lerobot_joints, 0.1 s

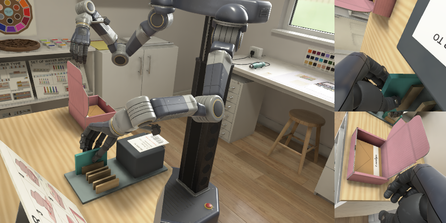R joints 55 47 -33 101 70 -112 -45, 440 -285 1013, 6 -3 -100, 48 87 0, 21, tips 15 29 124, 21 65 125, 4 65 125, -12 65 122, -27 68 109. L joints 31 50 -30 54 67 -83 -114, 632 236 878, 49 -6 -87, 13 99 0, 7, tips 15 -35 125, 21 -58 126, 4 -57 125, -13 -54 122, -28 -57 109. Torso joints 585. Base. Camera 933 900 1389, -59 -68 -43, -78 61 10
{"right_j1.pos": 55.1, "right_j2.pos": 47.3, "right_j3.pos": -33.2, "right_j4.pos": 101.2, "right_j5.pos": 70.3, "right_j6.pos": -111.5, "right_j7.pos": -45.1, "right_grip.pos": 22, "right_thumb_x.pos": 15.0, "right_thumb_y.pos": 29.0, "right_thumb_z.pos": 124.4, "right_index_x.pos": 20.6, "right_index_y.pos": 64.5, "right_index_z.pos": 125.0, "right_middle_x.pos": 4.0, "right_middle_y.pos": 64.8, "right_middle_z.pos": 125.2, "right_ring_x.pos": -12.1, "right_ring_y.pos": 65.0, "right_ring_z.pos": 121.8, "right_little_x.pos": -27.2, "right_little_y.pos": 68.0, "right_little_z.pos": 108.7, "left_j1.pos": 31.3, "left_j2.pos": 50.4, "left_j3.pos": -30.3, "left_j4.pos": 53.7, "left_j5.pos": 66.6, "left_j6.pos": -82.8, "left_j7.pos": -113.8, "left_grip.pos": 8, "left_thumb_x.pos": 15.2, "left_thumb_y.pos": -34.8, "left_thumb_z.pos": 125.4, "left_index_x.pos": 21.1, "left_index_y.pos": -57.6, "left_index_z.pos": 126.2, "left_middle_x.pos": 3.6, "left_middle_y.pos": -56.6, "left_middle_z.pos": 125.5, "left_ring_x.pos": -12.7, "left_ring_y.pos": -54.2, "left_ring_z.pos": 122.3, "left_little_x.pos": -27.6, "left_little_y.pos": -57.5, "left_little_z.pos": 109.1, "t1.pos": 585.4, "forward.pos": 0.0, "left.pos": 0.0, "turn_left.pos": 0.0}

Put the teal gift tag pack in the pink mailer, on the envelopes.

{"right_j1.pos": 55.1, "right_j2.pos": 47.3, "right_j3.pos": -33.2, "right_j4.pos": 101.2, "right_j5.pos": 70.3, "right_j6.pos": -111.5, "right_j7.pos": -45.1, "right_grip.pos": 21, "right_thumb_x.pos": 15.2, "right_thumb_y.pos": 29.2, "right_thumb_z.pos": 124.6, "right_index_x.pos": 20.6, "right_index_y.pos": 64.5, "right_index_z.pos": 125.0, "right_middle_x.pos": 4.0, "right_middle_y.pos": 64.8, "right_middle_z.pos": 125.3, "right_ring_x.pos": -12.1, "right_ring_y.pos": 64.9, "right_ring_z.pos": 121.8, "right_little_x.pos": -27.2, "right_little_y.pos": 67.8, "right_little_z.pos": 108.7, "left_j1.pos": 31.2, "left_j2.pos": 50.4, "left_j3.pos": -30.3, "left_j4.pos": 53.6, "left_j5.pos": 66.6, "left_j6.pos": -82.7, "left_j7.pos": -113.9, "left_grip.pos": 0, "left_thumb_x.pos": 15.2, "left_thumb_y.pos": -37.6, "left_thumb_z.pos": 124.6, "left_index_x.pos": 21.1, "left_index_y.pos": -55.8, "left_index_z.pos": 125.4, "left_middle_x.pos": 3.6, "left_middle_y.pos": -52.9, "left_middle_z.pos": 125.3, "left_ring_x.pos": -12.7, "left_ring_y.pos": -53.2, "left_ring_z.pos": 121.3, "left_little_x.pos": -27.6, "left_little_y.pos": -52.0, "left_little_z.pos": 109.2, "t1.pos": 585.4, "forward.pos": 0.0, "left.pos": 0.0, "turn_left.pos": 0.0}
